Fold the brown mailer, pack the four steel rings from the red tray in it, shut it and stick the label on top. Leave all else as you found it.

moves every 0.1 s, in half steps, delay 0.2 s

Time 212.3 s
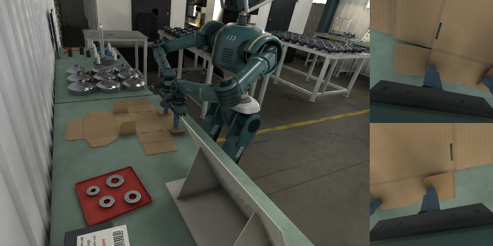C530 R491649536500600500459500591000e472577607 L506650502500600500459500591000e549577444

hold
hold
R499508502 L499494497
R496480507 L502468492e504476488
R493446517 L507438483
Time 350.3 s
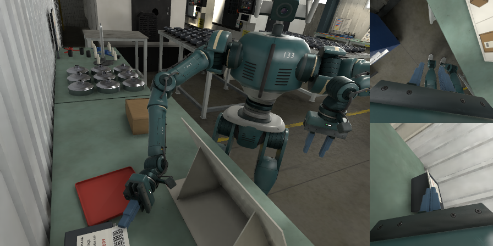C530 R477633343473514405477403492000e490579455 L616605400500600500406500535036e689532405

R517448507497498511500e480460504
R529440512495500512500
R533446517496500508500
R512446536
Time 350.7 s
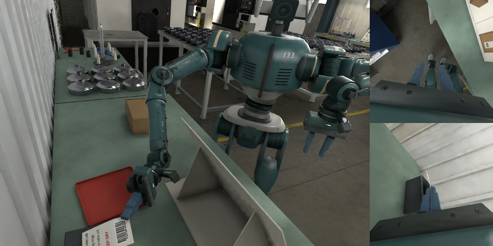C530 R480624344472511405484401493000e487574455 L615605400500600500406500535036e689532405

R483452556499500503500
R474464574e448464565
R476480581e453472568
R482490586e459478568
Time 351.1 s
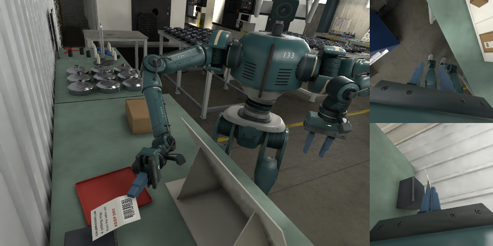C530 R480614353471509405487401495000e479566462 L615605400500600500406500535036e689532405

R488496586e464488571
R497498589e467504580
R504500589e472510583
R508500588
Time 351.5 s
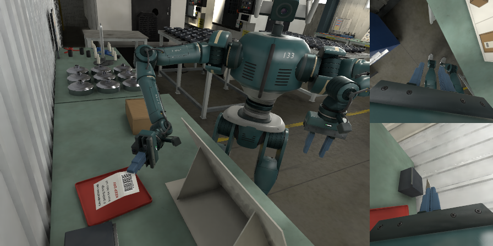C530 R477611371472509405487401495000e470561477 L615605400500600501406500535036e689532405

R511502580
R508502552
hold
hold
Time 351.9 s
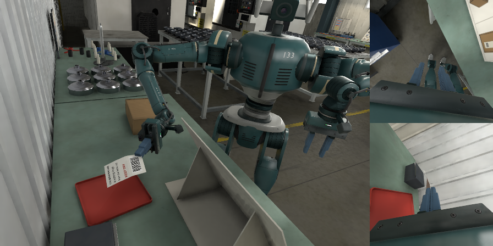C530 R479611387472509405487401495000e465562493 L615605400500600500406500535036e689532405

hold
B500499499
B499497494
B497494485
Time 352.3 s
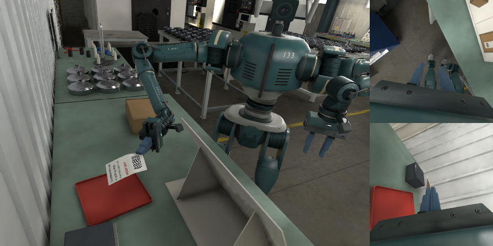C530 R479611390472509404487401495000e465562495 L615605400500600500406500535036e689532405

B494489474
B491484463
B489479453
B487476445
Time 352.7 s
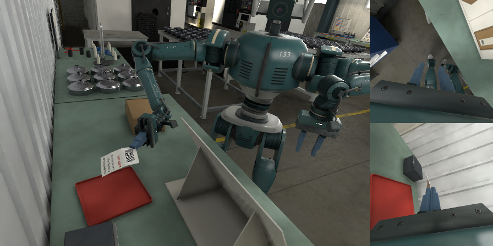C530 R471611399466509406487401496000e463562503 L607605401500600501408499540036e683532404

B485473437
B484471431
B482469425
B481467422
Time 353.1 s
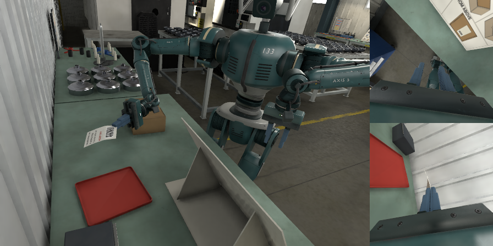C530 R448612432451509413486401498000e458562533 L583605411500600501417500555036e659532400

B481466420
R501498502500502500500 B481466420
B481467422
B481468424
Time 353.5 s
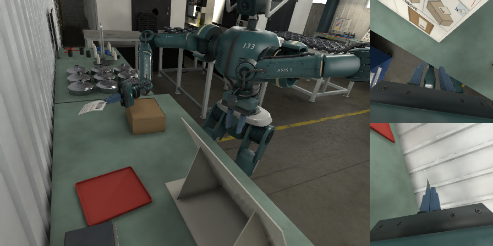C530 R426612483432509427486401501000e460562578 L552605430500600500432500573036e625532402

B482470427
R500500500 B484472434
B487475441
B489478449
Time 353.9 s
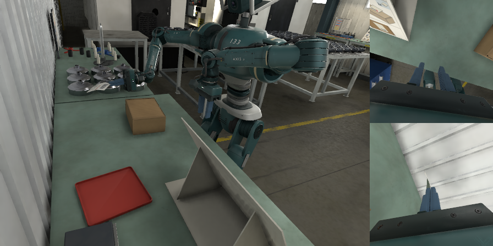C530 R418611534417509445487401504000e472562620 L529605455500600500450500586036e593532411

B491482458
B492486468
B495491479
B498496489
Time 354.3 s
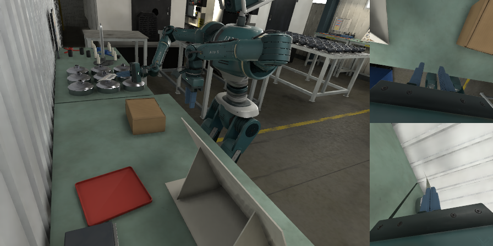C530 R418611568410509457488401506000e485562647 L517605473500600500463500593036e572532422

hold
hold
hold
hold
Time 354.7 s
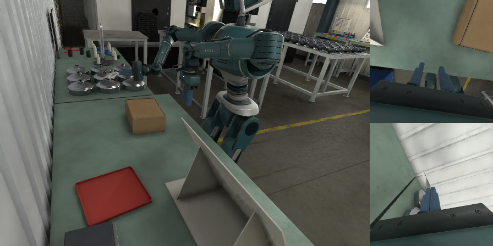C530 R419611574409509460488401506000e489562654 L515605477500600500465500594036e567532425

hold
hold
R532502476500486500500
R561502452500472500500 L493500501
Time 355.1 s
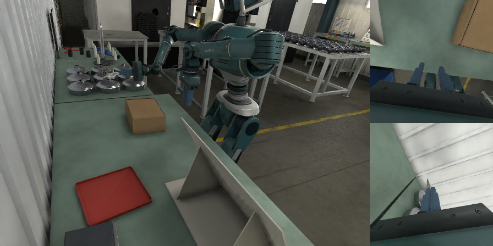C530 R419611574409509460488401506000e489562653 L515605477500600500465500594036e567532425

R576502443500468500500 L462504504
R575502440501468498500 L426510506
R572506441501466498500 L407514509
R574504442500466500500 L405514510
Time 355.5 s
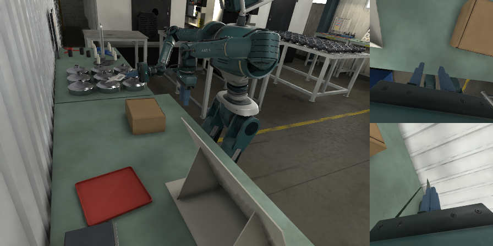C530 R431612564418509444487401504000e491563655 L509605477500600501465499594036e564531426

R575502440500466500500 L407512511e429502540
R576504438500466500500 L408514512e430504544
R571506439500468500500 L408520514
R568508435500468500500 L409524516499498502500
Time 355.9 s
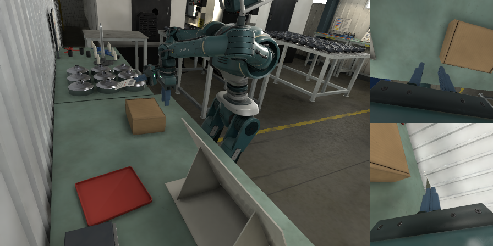C530 R447612551434509425485401500000e491564655 L489608480501600501465500594036e548532433

R563510431499466502500 L412526520
R560514430499466502500 L418524520
R557514426500466500500e470512453 L447516513
R552514428500470500500e470512448
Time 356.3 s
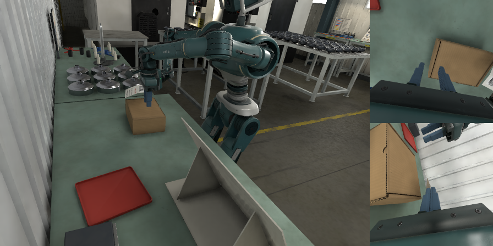C530 R462614537454509412486401497000e487567650 L470613483501600501464500593036e533537444

R532510455500480500500
L501500498499500502500
R502500501 L500500500
hold
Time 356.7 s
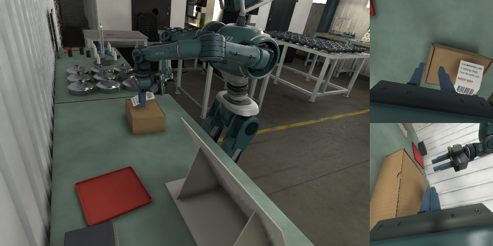C530 R470617526470508405487401495000e482570641 L466615484500600501464500593036e529539448

hold
hold
hold
R497500501
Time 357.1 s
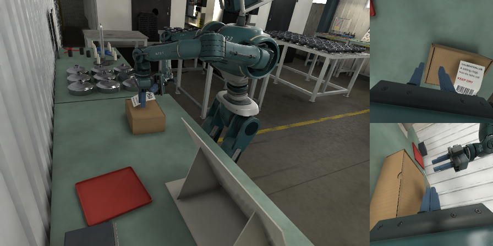C530 R471617526471509405487401495000e482570641 L466615484500600500464500593036e529539448

hold
hold
hold
R500512500500494500500 L489504526e485498520
